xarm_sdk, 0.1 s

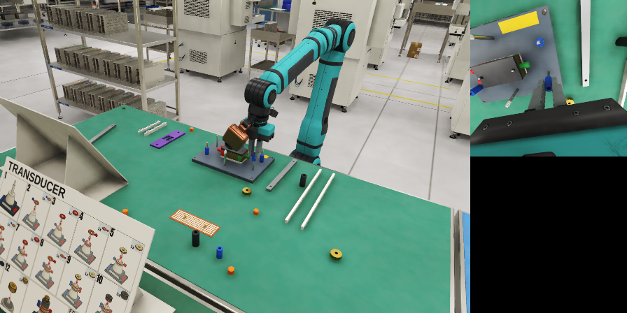R 437 -212 883, 0 0 -100, 35 94 0, 14. Camera 1453 -149 1460, -86 -11 -50, -16 99 6
arm.set_servo_cartesian([437.1, -211.9, 883.0, -179.8, -0.2, 159.2])
arm.set_gripper_position(110)

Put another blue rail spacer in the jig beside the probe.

arm.set_servo_cartesian([437.3, -211.3, 875.2, -179.8, 0.1, 159.3])
arm.set_gripper_position(1)
